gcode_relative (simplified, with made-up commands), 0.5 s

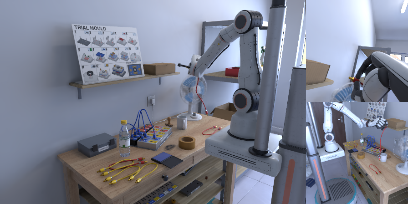R 613 -333 460, 64 -55 -53, 9 -63 77, 0, tips 22 51 155, 26 80 158, 9 64 88, -14 61 79, -31 59 72. Base. Camera -311 1085 641, 65 -71 -25, -74 -67 0

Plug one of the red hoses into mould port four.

G91 G1 X9.1 Y16.7 Z-0.5 A-11.3 B3.8 C14.7 S0.0
